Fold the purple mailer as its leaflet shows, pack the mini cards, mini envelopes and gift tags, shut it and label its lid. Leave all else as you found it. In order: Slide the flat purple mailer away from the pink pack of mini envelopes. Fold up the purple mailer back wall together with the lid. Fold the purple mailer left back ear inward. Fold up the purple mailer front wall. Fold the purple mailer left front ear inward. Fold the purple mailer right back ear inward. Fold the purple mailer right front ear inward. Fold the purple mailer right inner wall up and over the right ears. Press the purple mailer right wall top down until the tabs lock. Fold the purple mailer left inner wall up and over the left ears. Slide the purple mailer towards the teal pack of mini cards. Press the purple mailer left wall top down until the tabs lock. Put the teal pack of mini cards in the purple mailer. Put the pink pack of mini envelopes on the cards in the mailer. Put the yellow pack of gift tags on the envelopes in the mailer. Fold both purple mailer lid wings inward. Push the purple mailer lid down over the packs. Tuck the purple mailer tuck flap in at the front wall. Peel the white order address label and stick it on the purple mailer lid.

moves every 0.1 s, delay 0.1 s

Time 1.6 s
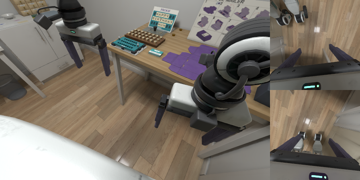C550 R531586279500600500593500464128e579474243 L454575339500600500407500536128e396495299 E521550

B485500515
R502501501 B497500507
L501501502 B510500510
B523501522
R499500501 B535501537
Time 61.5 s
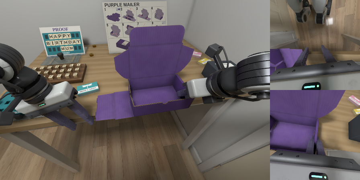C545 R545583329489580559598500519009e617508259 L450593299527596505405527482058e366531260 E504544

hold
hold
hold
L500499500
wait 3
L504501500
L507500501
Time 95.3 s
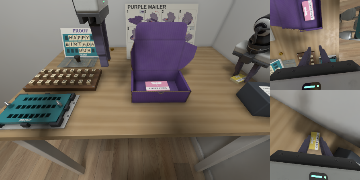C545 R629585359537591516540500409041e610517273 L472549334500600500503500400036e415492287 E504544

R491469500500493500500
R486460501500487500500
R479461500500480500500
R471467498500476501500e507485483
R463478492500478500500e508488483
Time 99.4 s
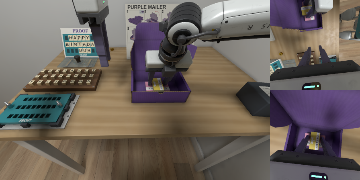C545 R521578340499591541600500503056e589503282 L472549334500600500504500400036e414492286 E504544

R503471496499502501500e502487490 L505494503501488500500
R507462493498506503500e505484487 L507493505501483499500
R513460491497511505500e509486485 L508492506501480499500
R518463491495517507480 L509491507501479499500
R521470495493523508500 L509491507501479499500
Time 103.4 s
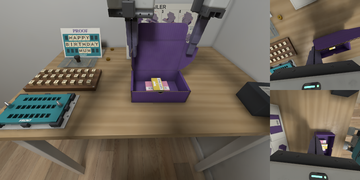C545 R550551354493600498484497401002e576502286 L495551349501600504598499482002e445493291 E504544

R498500496502527500500e510489489 L501500500502495500500
R497500497501528500500 L501500501501495500500
R497500497500528500500 L501500501501495500500
R497500498500527500500 L501500502501495500500
R496500498500527500500 L501500503501495500500
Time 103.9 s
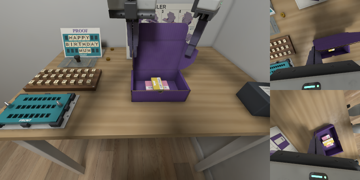C545 R549551351494600504438500421002e583497281 L495551349501600507600500491002e444491290 E504544

R496500498501528500500 L501500502501495500500
R495500498501528500500 L501500501502495500500
R495500499502528501500 L501501500503495500500
R495501498504527501500e501488490 L501501500504495500500
R495501497506526502500 L501501500506495500500
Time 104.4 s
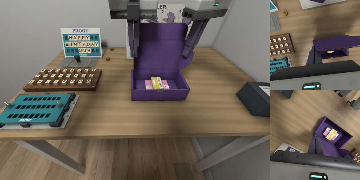C545 R547551350497599510407501462002e583493278 L496551349500600510600500501002e444490289 E504544

R495502497508525502500 L501502499508496500500
R496503497511523503500e516492484 L501504497512496500500e489480483
R497505496515519503500e522493480 L501505495515496500500e488476477
R499507493519512503500e527494475 L500508493519497500500e487476474
R500510493521506502500e531500475 L499510493522499500500e487479476
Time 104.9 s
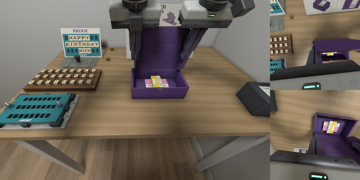C545 R544553348500595532400499502002e589487269 L496553348499595531600498509002e439482282 E504544

R500512492523502501500e533508479 L499512492524499501500e491484479
R501513493524501501500e531515485 L499513493525499501500e500488483
R502514494524500501500e527518491 L499514493525499501500e509491487
R501515494522500501500e522521498 L499515494523499501500e517496493
R500513496518500501500e516523504 L499513495518499501500e516502501
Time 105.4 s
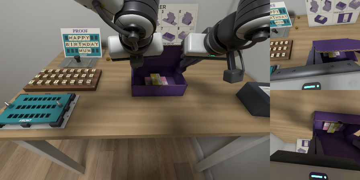C545 R544559345499571571400496502002e606492259 L496559344498571570600495507002e437474271 E504544

R500508498512500501500e510518506 L499509497513499500500e511506507
R500504499506500501500 L500504499507500500500e506505507
hold
hold
hold
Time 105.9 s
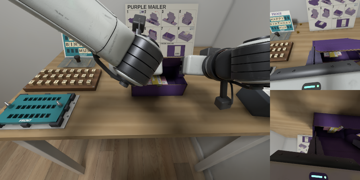C545 R544562343498558581400495502002e611499261 L496562342498559581600495507002e442475272 E504544

L500500501501500500520
hold
hold
hold
L500500500
hold
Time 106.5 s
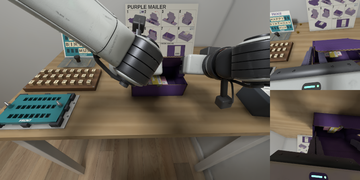C545 R544562343498559581400495502002e611499260 L496563343498559581600495507022e442475273 E504544

L500497495e496500500
L500491487e490500500
L496484480499501499500e477496496
L489480476497505497500e459494490
R500500500 L481482482495510495500e434504496
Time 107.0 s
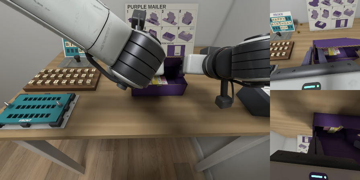C545 R544562343498559581400495502002e611499260 L496559337499559581600494506022e437474272 E504544

L474488495493514493500e416519499
L471494506491516492500e412530494
L480493515490518491500e425537491
L490491522490520490500e442540496
L497490529490521489540e458546508
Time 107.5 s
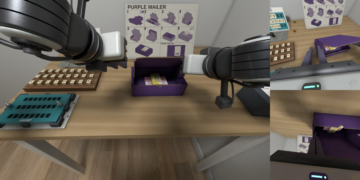C545 R544562343498559581400495502002e611499260 L484552336527568569596480482022e397485268 E504544

L508491535490522488540e478550525
L518494539489523488540e499546537
L528497538490523489540
L536501532491521489540
L542511520493518491540
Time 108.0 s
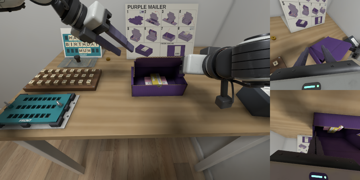C545 R544562343498559581400495502002e611499260 L490548354564569535575454453065e390509282 E504544

L546519509494514492533
L549523502495511493500
L548524498496510494500
L538521495497508496500
L525517493498505497500
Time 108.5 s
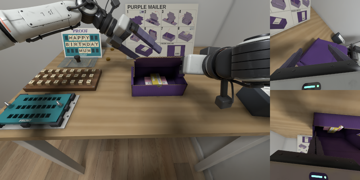C545 R544562343498559581400495502002e611499260 L515558359579561507553438442118e410524300 E504544

L512511493
R500500500501500500520 L503506494
L500502497500500500500
hold
hold
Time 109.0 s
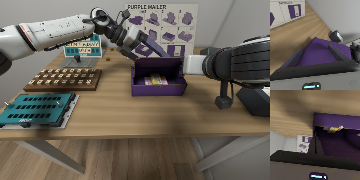C545 R544562343498559581400495502002e611499261 L522563356581559502548435441118e414528302 E504544

hold
hold
R500499499
R500495493
R501489486499500500500
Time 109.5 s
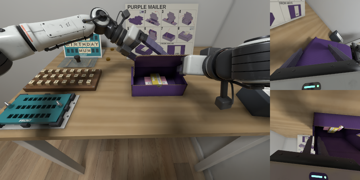C545 R544562343498559581400495502022e611499260 L522563356581559502548435441118e414528302 E504544

R505482479497500499500
R510476475494499498500
R514472479489497497500
R515470485485497496500e508498481
R505465488485497497500
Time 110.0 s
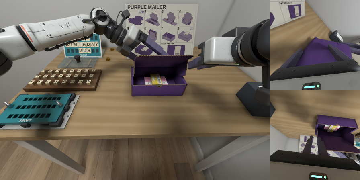C545 R549550332498568573400498500022e616497249 L522563356581558502548435441118e414528302 E504544

R493463487487498499478
R480469486490499499500
R471480487493500499500
R462492490
R459501491e470479511
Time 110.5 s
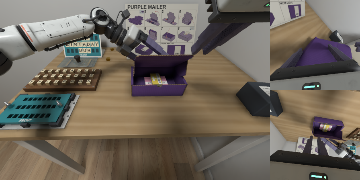C545 R540535325499581559400501497010e609488249 L522563356581559502548435441118e414528302 E504544

R466504493500500501500
R477503495
R489502498
R496501499
hold
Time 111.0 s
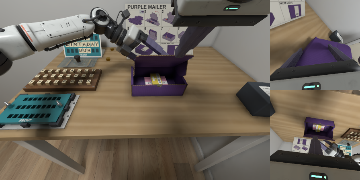C545 R527536322499581559400500498000e598481254 L522563356581559502548435441118e414528302 E504544

R500500500
R500500501
R500503504
R500506508
R500510511
R500513511501500500500
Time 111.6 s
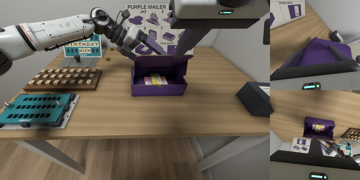C545 R527538325498581559400500497000e597482255 L522563356581559502548435441118e414528302 E504544

R500515506502500500500
R500515500504500500500
R500518499505500500500
R500522500505500500500
R500524502505500500500e499501502
